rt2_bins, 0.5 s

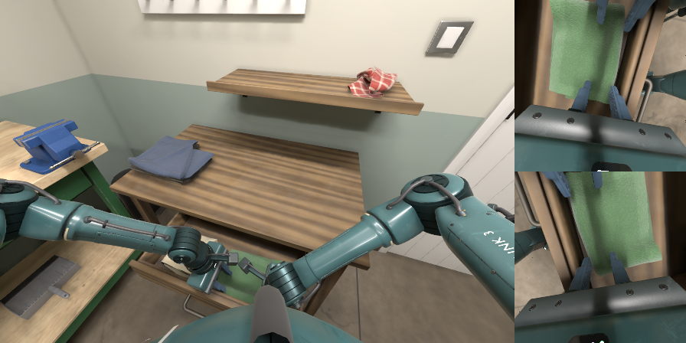R 298 -3 708, 18 20 -96, 95 -28 12, 34. L 329 110 716, 2 -31 -95, -95 28 -11, 33. Base. Head 3 40. Camera 115 4 1311, 76 4 -64, 5 -100 0

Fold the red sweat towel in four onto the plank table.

0 131 127 164 131 135 128 171 130 127 163 130 135 128 171 128 128 128 128 128
